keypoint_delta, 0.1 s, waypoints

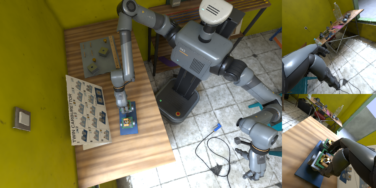R -131 941 316, -1 100 -2, 10 -2 -100, 65, tips 17 6 124, 27 87 125, 6 87 125, -13 41 61. L 460 826 -20, -1 100 0, -16 0 99, 96, tips 17 13 122, 29 -106 123, 6 -107 125, -18 -107 121. Base. Camera 1064, -3 92 39, 100 3 0

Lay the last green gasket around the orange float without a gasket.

R501511500501500485498500514t500504499i500497500m500497500r500500500 L500500499502500502498502502 B500500500
